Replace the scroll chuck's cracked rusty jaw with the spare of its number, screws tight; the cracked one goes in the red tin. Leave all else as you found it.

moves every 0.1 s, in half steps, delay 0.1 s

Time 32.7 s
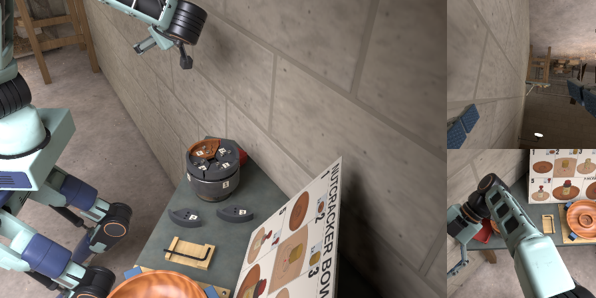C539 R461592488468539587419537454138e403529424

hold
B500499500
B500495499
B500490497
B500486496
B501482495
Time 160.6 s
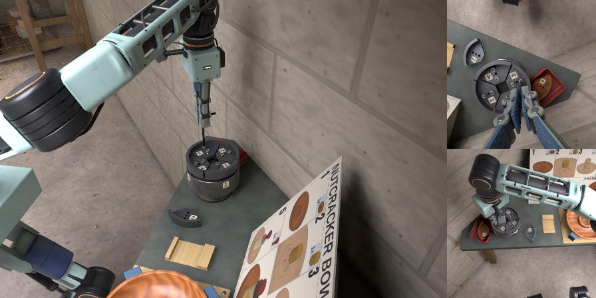C539 R489622430500600500465500594003e439569359

hold
hold
R500504500500548502500
R500504498500598502500e492484501
R498504498500616500500
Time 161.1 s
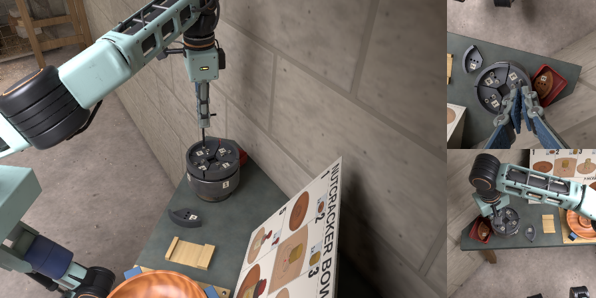C539 R489622430500600500500500600003e438567360

R498504498500616500500e486476499
R498504500498620502500
R498504500500620502500
R498504500500618502500e484474507
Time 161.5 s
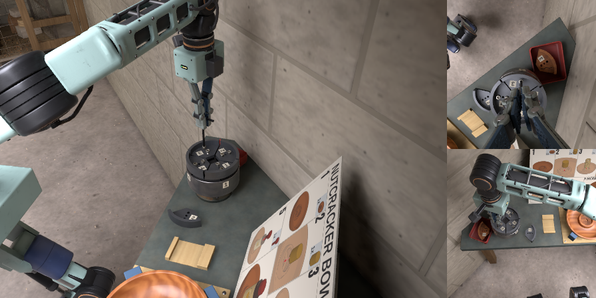C539 R488622429500600500578500563003e434561361

R498504500500618502500
R498504502498616502500e484474511
R496504501498616500500
R496504501500616500500
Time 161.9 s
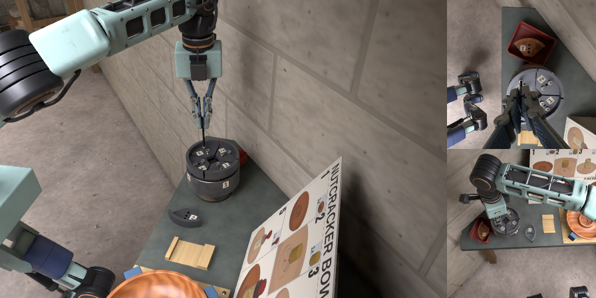C539 R488622429500600500600500491003e432557362

R498504502500618502500e481474515
R498504502500618502500
R497504504500618502500e482476519
R497504504500618502500
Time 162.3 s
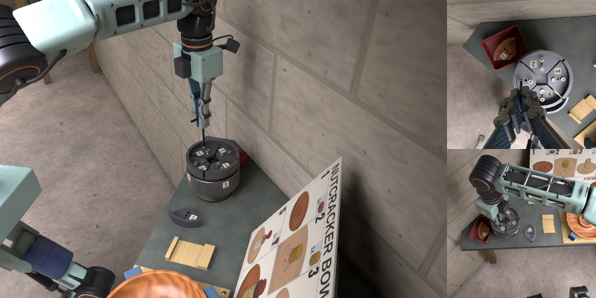C539 R488622430500600500546500411003e426549367

R499504504500618502500
R500504502500618502500e484480523
R500504502500616500500
R500504502500618500500e484484521
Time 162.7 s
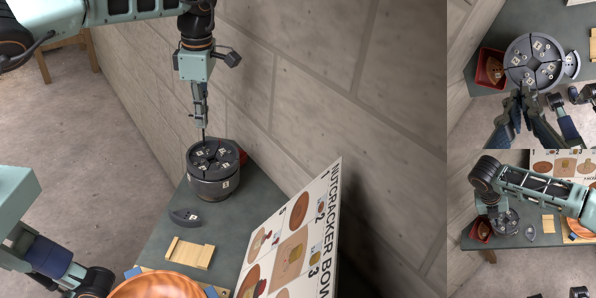C539 R488622430499600500471500404003e423545371

R500504502500618502500
R502504502500618502500
R500504502500616502500
R500504502498618500500e488488522
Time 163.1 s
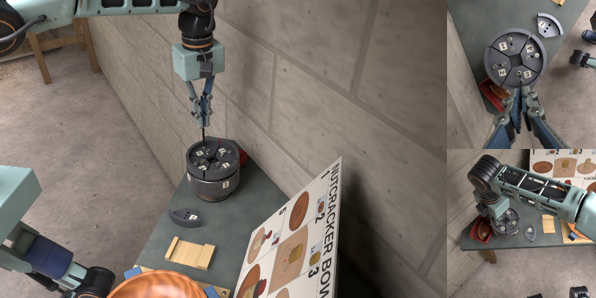C539 R488622430499600501404500473003e418540377

R500504500498608502500
R500496500500562502500
R498490500500508500500
R498488500500448500500
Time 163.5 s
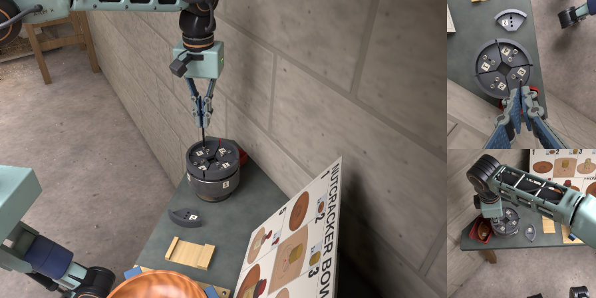C539 R488621430500600500402500519003e417539380

R498494500500406500500
R500500500500390500500e514512476
R498500500500388500500
R498500498500384500500
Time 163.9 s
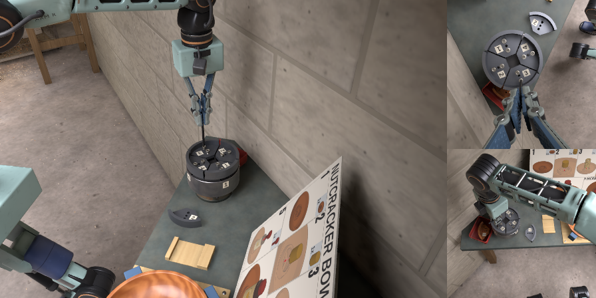C539 R488621430500600500417500445003e419541376

R498500500500386500500e519518475
R500500498500386500500
R500502498500386500500
R500500500502388500500e518522477
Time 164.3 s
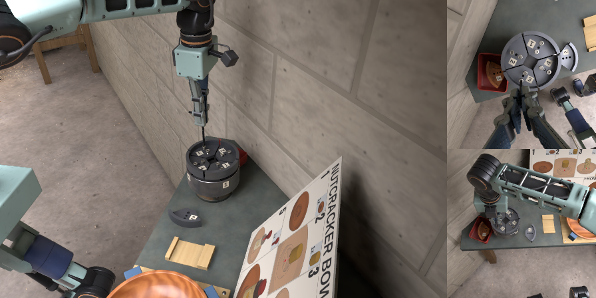C539 R488621430500600500478500403003e422544372

R500500498500388500500
R501500496500386500500e522526478
R500500500500386500500
R502502498500388500500
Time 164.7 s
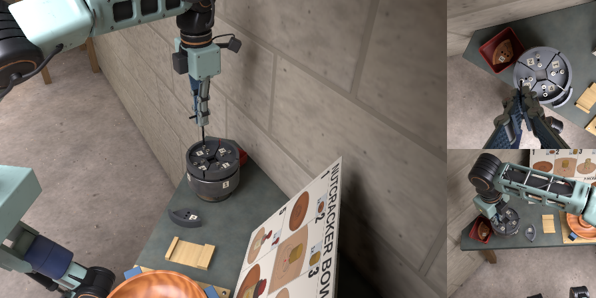C539 R488620430500600500560501420003e426549367

R500502500500388500500e521530484
R500500500500384500500
R502500498500384500500e521532485
R502500500500386500500
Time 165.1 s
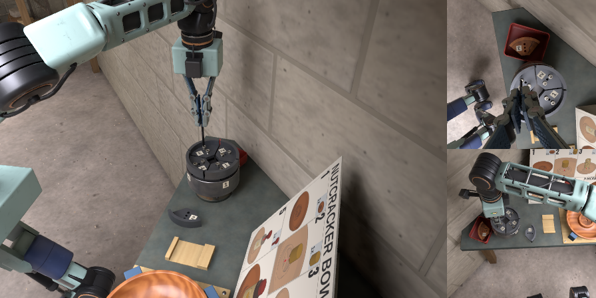C539 R488621429499600500600501504003e432556362

R502502500500386500500
R502500500500386500500e518530491
R502500502500388498500
R502500502500386498500e518530493
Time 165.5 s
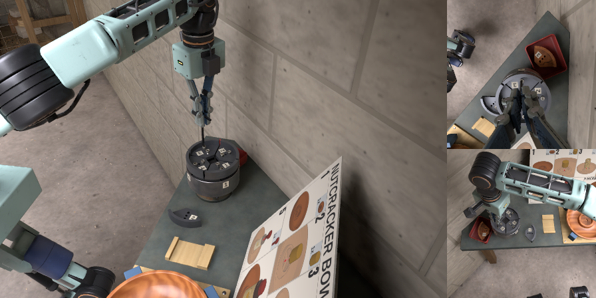C539 R488621430499600500562500579003e435562360

R500500502500388500500
R502502502500386500500
R500502502500392500500e513526498
R500500502500426500500
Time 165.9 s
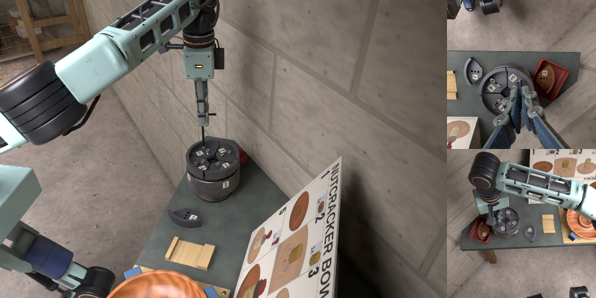C539 R489621430500600500492500600003e438567360

R500504500500462500500
R500504500500486500500
R500504500500496500500
R500508500
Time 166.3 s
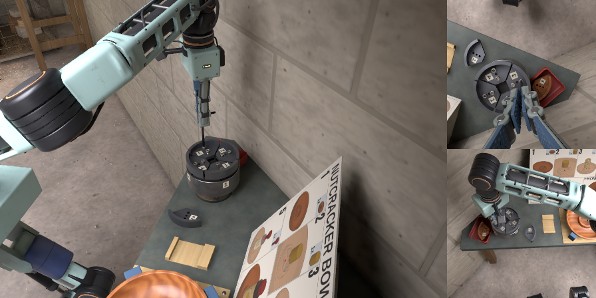C539 R488621430499600500465500594003e439570360

R500510500
hold
R500506500
hold
hold
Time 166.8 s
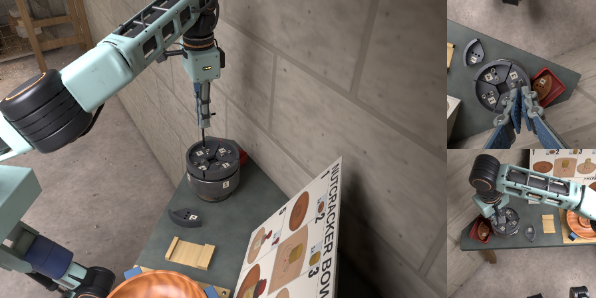C539 R489622430500600500465500594003e439570359

R498506498500548502500
R498506498500598502500e490484498
R498506498500616502500
R498506500498618502500e487476504
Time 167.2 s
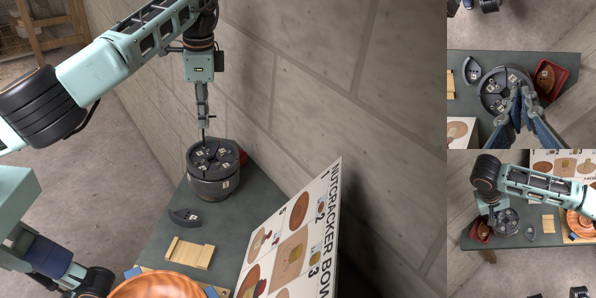C539 R489622430500600501522499598003e437566359

R498506500498618502500
R498506500500618502500e485474505
R498506500500620502500
R496506499500618502500e484474509
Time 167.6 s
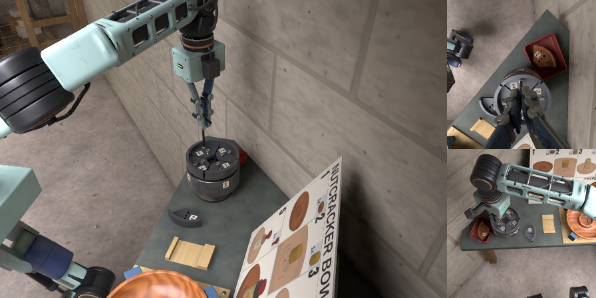C539 R488622429500600500584500554003e435562360

R496506501500618502500
R498506502500618502500e483472513
R498506502500620502500
R498506502500618502500e483474517
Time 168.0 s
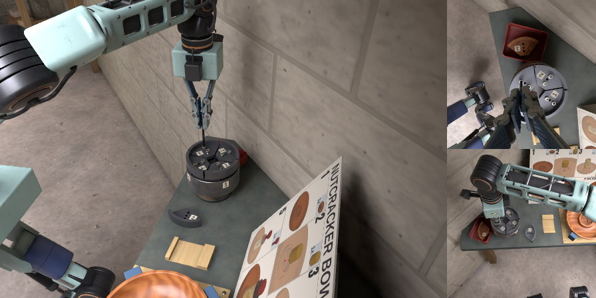C539 R488622429500600500591500459003e430553363

R498506502500618502500
R498506502500618502500e482474521
R497506504500618502500
R499506504498618502500e484478523
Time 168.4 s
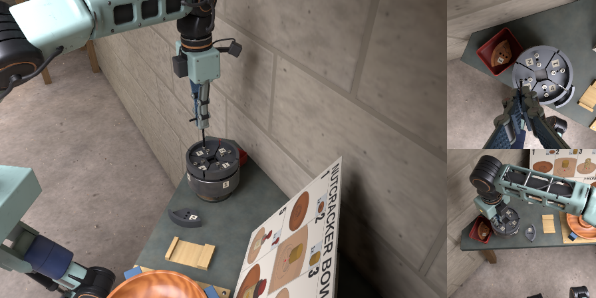C539 R488622430500600501526501403003e425547368

R500506502500618502500
R500506502500618502500
R500506502500620502500e484484523
R500506502498618502500
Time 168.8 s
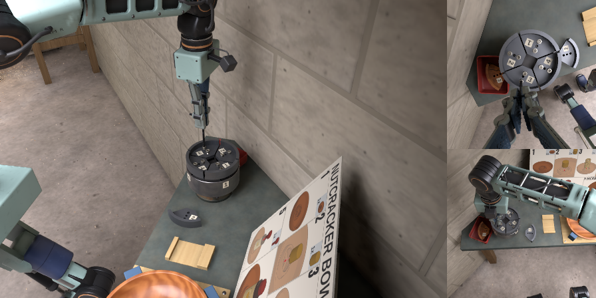C539 R488622430499600500451500413003e422544372

R500506502500620500500
R500506502500618500500e486486522
R500506500500618502500
R502504500500610502500
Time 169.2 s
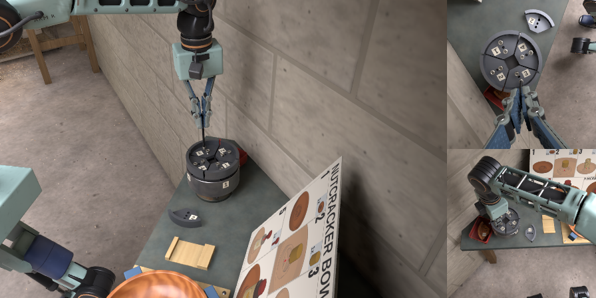C539 R488622430500600500401500483003e419540377

R500498500498562502500
R498490500498506500500
R498488500500450500500e506504487
R498494500500408500500e514512478
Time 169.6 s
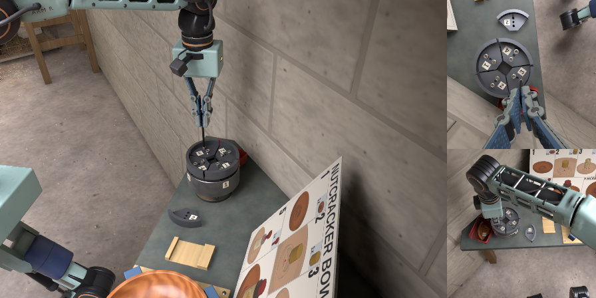C539 R488621430500600500401500513003e417539380

R500502500500390502500
R498500500500386500500
R498498500502388500500e515514474
R498500500502386500500
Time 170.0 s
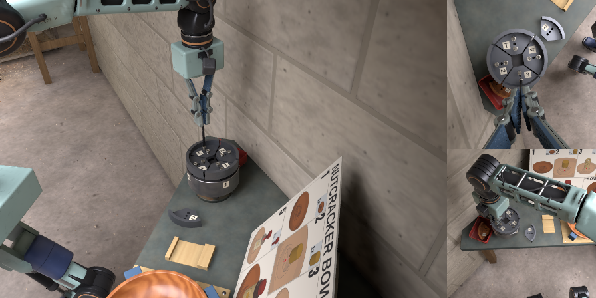C539 R487621430500600500431500428003e420542374

R500502498500386500500e519520475
R498502498500386500500
R500500498500386500500
R500500498500388500500e520524477
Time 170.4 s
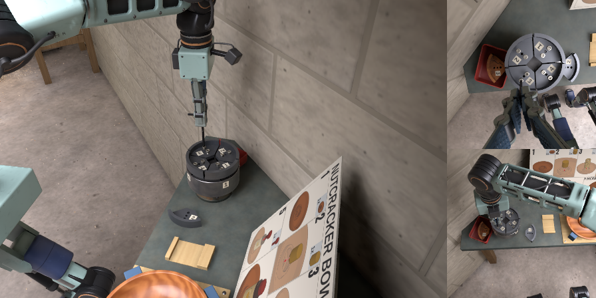C539 R487621430499600500509500400003e424546369

R500500498500386500500
R502500498500386500500
R502500498500386500500e522528482
R500502500500386500500
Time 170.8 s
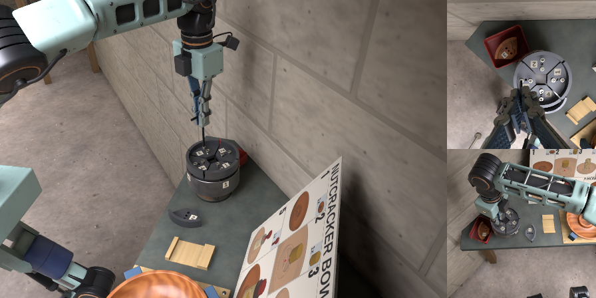C539 R488621429499600500582501443003e429552364

R502502500500388500500e521532484
R502500500500386500500
R502500498500386500500
R502500500500388500500e514528488
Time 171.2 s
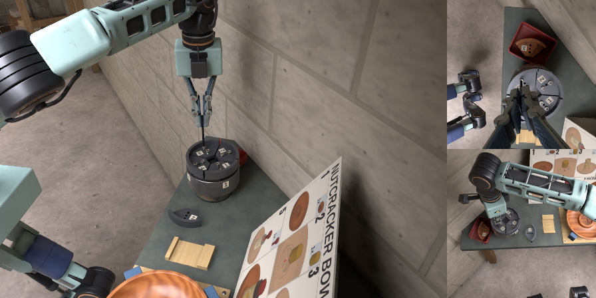C539 R488621429499600500597501526003e433558362

R502500500500388498500
R502502500500386500500e518530493
R500502502500386500500
R502502502500386500500e517530497
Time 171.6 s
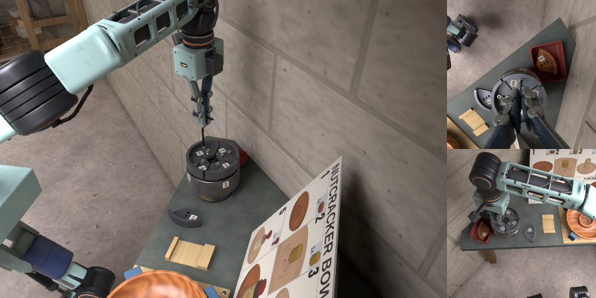C539 R488621429499600500544500590003e436564360

R500500502500386500500
R500500502500392500500
R500500502500426500500e509518497
R500502502500462500500
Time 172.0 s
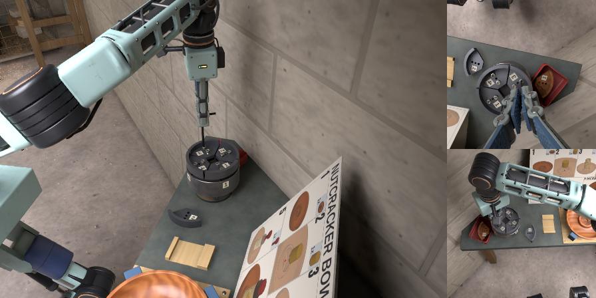C539 R488621430500600500471500596003e439569360

R500504500500486500500
R500506500500496500500
R500508500
R500512500
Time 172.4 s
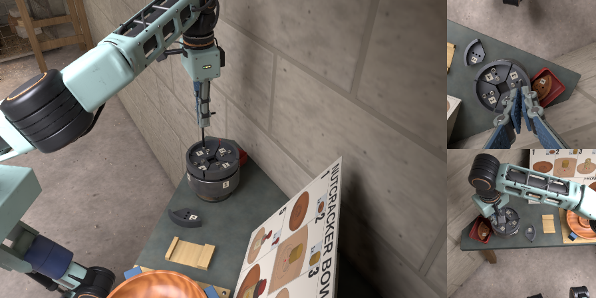C539 R489622430500600500465500594003e439570359

hold
hold
R498506498500550502500
R498506498500598502500e490484500
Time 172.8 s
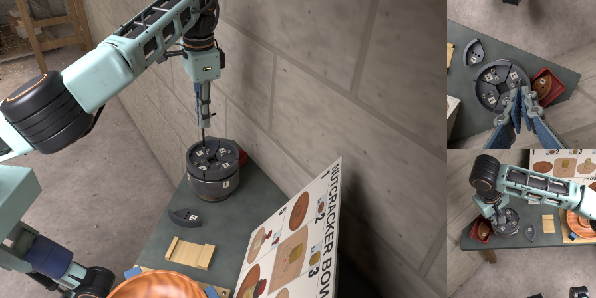C539 R489622430500600500479500598003e439569359

R498506498500616502500
R498506500500616502500e487476504
R498506500498618502500
R498506500500620502500e486474508
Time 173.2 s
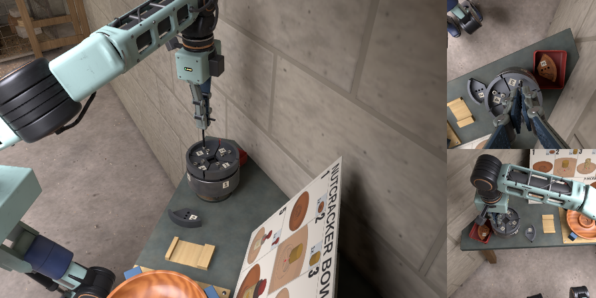C539 R488622430500600500561500579003e436563360

R498506500500620502500
R498506500500618502500e484474507
R498506502500618502500
R498506502500618502500e483472513
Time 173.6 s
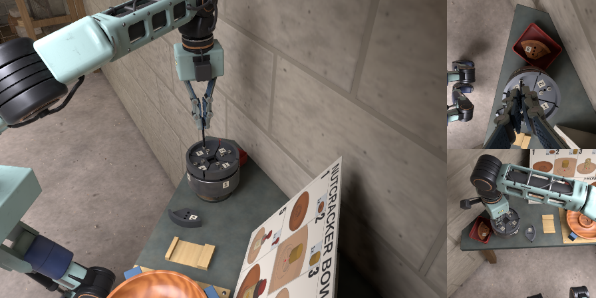C539 R488623429500600500600500502003e432557362

R498506502500618502500
R498506502500618502500e483474517
R498506502498618502500
R497506504498620502500e482474519
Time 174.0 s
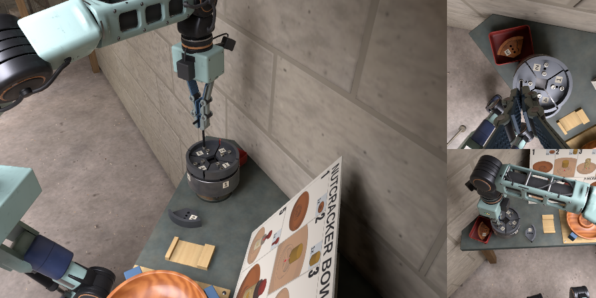C539 R488623429500600500573501432003e429552364

R498506502500620500500
R500506502500618500500
R500506502500620502500e484482523
R500506502500618502500
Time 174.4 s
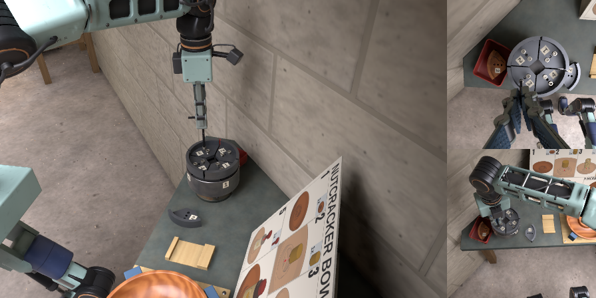C539 R488623430500600500482500402003e424545370

R500506502500618502500
R500506502500620502500e485484526
R500506502498620502500
R500506502500620500500
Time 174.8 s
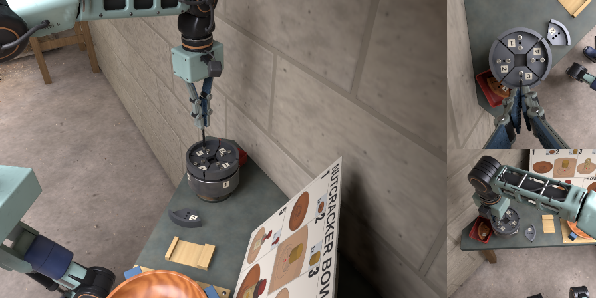C539 R488623430500600500418500443003e421542374

R500506500500618500500e488488522
R500506500500610502500
R500498500500564502500
R500492500498508502500
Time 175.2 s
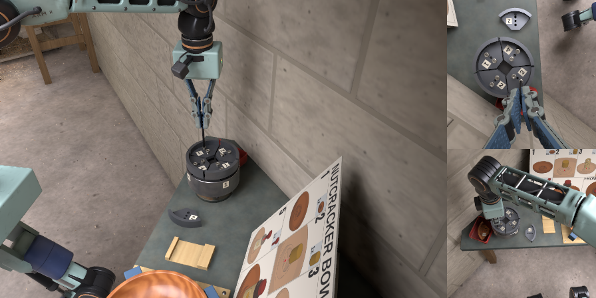C539 R488623430500600501402500519003e417539379

R498490500498450500500
R498494500500408500500e512508480
R498498500500390500500
R500502500500386500500
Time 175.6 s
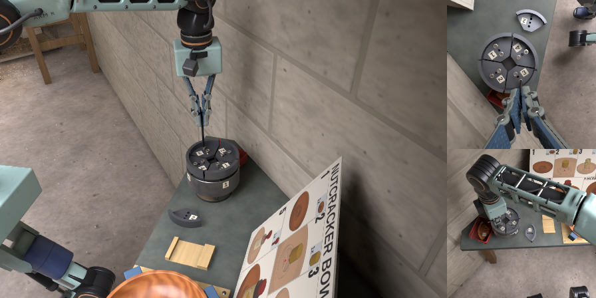C539 R488621430500600500403500474003e418540378

R498502500500388500500e519518475
R498500498500386502500
R500500498502388500500
R500500500502386500500e519520475
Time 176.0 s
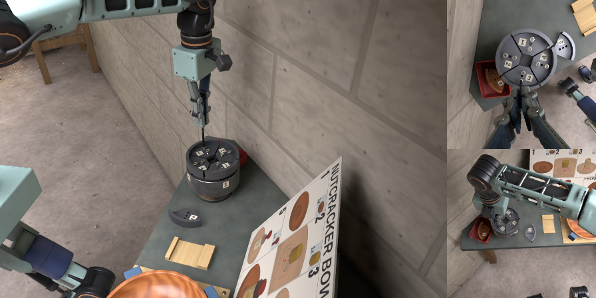C539 R488621430500600500467500406003e422544371

R500500498500386500500
R502500498500388500500e520524479
R500500498500386500500
R500502498500386500500e520528479
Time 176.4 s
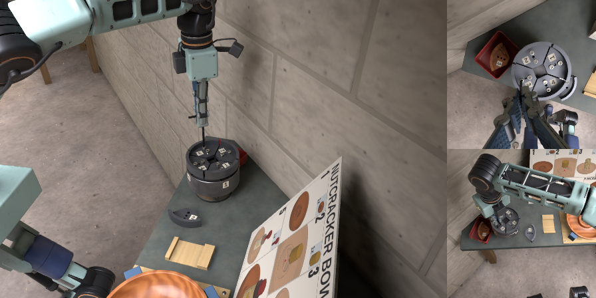C539 R488621430499600500550501413003e427549366

R500500498500386500500
R502500498500386500500e519528483
R502500500500386500500
R502502500500386500500e519530487
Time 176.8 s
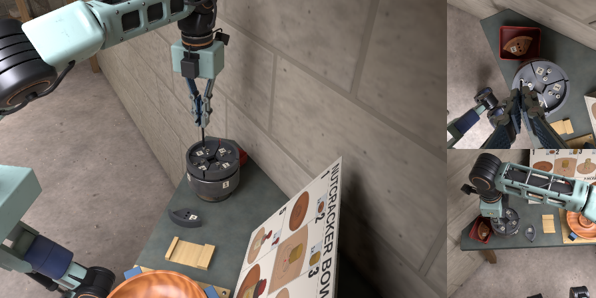C539 R488621429499600500596501472003e430554363

R502502500500386500500
R502500500500388500500e516530489
R502500500500386498500
R502500500500386498500e516530491
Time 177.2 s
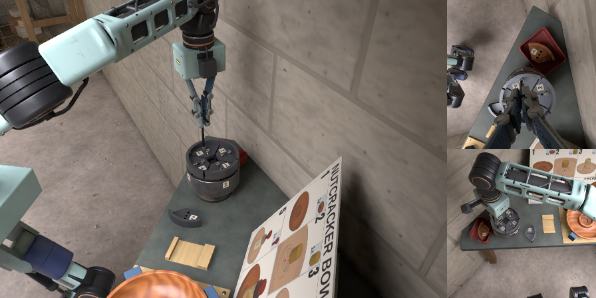C539 R488621429499600500578500563003e435562361

R500500502500386500500
R500502502500386500500
R500500502500386500500e515528497
R500500502500392500500
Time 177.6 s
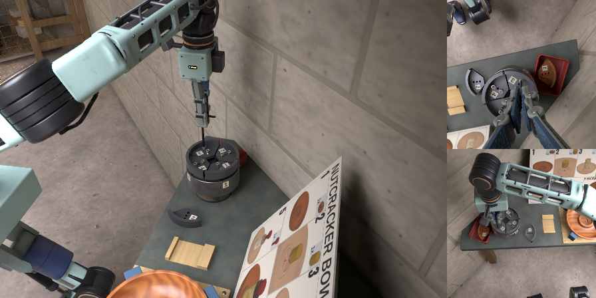C539 R488621430500600500502500600003e438568360

R502502502500426500500
R500504502500460500500
hold
R500504498500496500500
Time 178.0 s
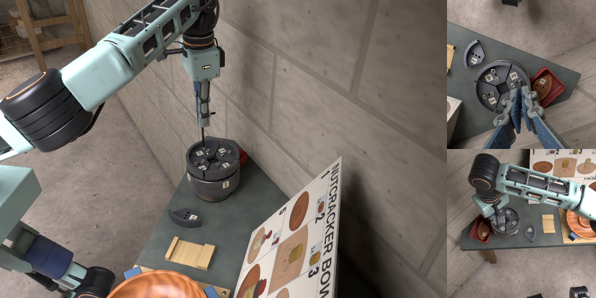C539 R488622430499600500465500594003e439570360

R500508498
R500514500
hold
hold
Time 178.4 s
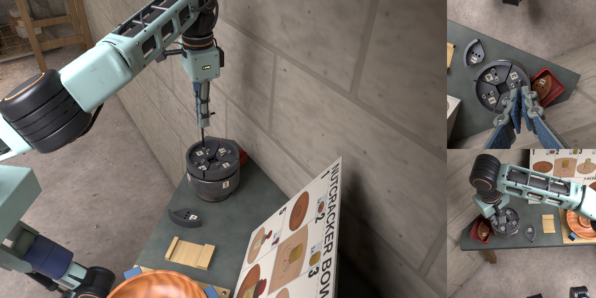C539 R488622430500600500465500594003e439570359

R502504500
R500496498
R500492498e502502500
R500490500
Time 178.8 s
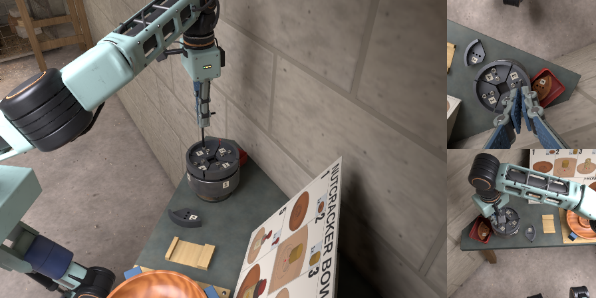C539 R488621430499600500465500594003e439570360

hold
R500496500
R500498500
hold
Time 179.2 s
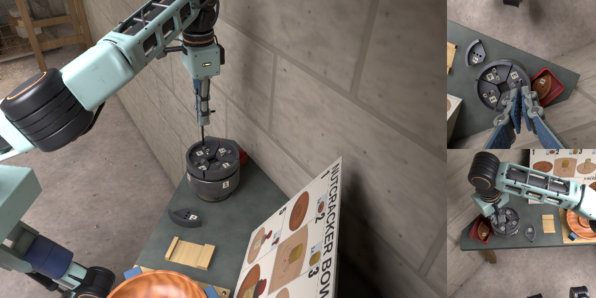C539 R488620430499600500465500594003e439570360

hold
R500504500
R502508500502500498500
R502510500
R500508500
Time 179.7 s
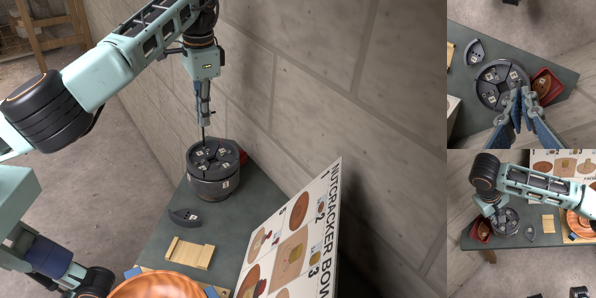C539 R489622430500600501465499594003e439570359

R500506502
R500506502
hold
R500502500
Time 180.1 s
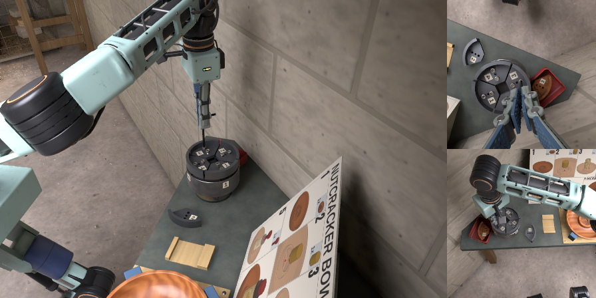C539 R489623430500600500465500594003e440570359

hold
hold
R500502500500544500500
R500502500500590500500e491484503
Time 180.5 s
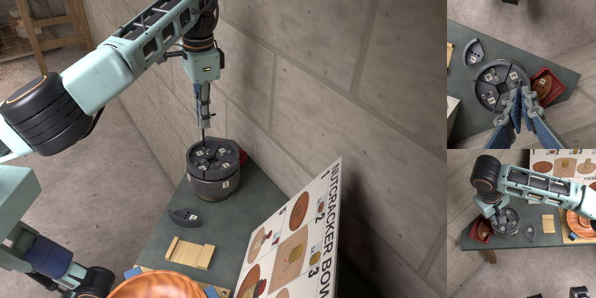C539 R489623430500600501469499595003e440571359

R500502500500606500500
R500502500502606502500
R500502500502604500500e489478502
R500502500500606500500
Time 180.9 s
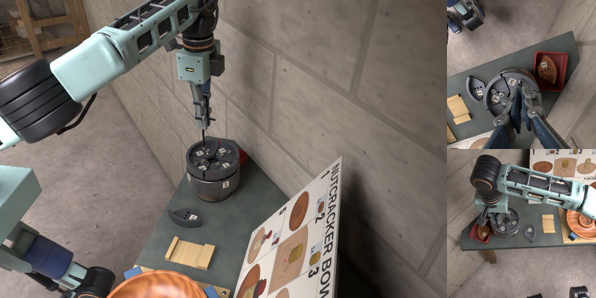C539 R489623430500600501546499589003e437565359

R500502500500606500500
R500502500502608500500e487476506
R498502500502606500500
R498502502502606500500
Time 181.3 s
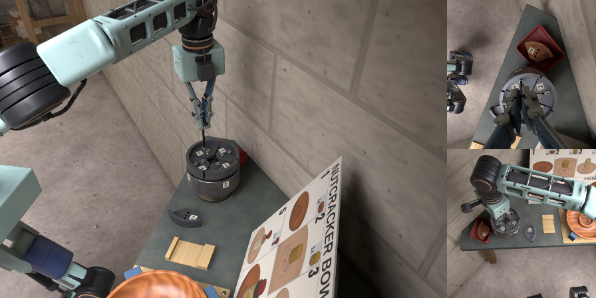C539 R488623429500600500596500528003e434560360

R498502502500606500500e484474511
R500502502500608502500
R500502502502606500500e485476514
R500502502502606500500
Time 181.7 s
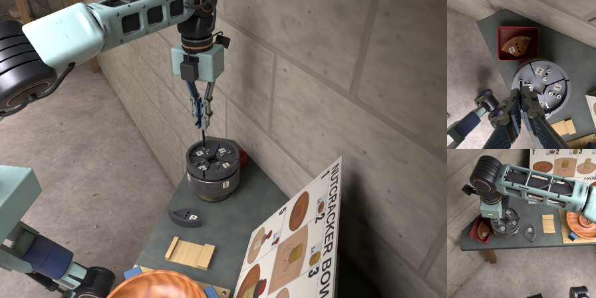C539 R488623429500600500581500441003e429553364

R500502502500606500500
R499504504500608500500e485478518
R499504504500606500500
R502504502502606500500
